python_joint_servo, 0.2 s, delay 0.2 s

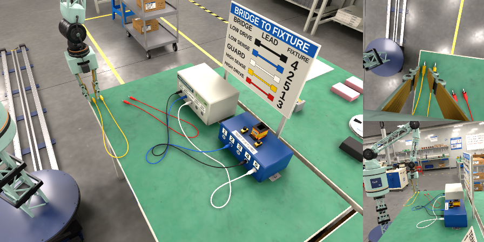R joints -68 61 137 0 -17 -79, 209 453 43, 0 -1 -100, 54 84 -1, 28. Torso joints 321. Base. Camera 1057 -214 841, -32 63 -71, 89 46 1
arm.servo_j([-1.194, 1.067, 2.386, -0.002, -0.304, -1.379])
arm.gripper.move(0.028)
torso.move(0.321)
base.move(0.000, 0.000, 0.000)

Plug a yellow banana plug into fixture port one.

arm.servo_j([-1.189, 1.102, 2.376, 0.009, -0.335, -1.395])
base.move(0.000, 0.000, 0.001)
